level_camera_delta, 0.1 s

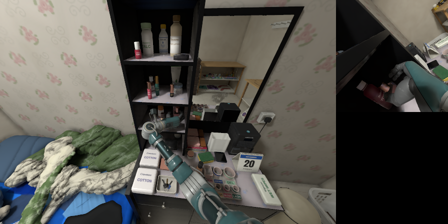R 51 402 584, 24 9 97, 97 0 -24, 42, tips 15 18 125, 24 75 126, 6 75 126, -10 40 66, -21 39 59. Base. Head -15 34. Camera 978, 0 56 83, 100 0 0

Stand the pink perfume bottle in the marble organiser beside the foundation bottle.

R504500524500500500501t500500500r500500500l500500500 B500500500
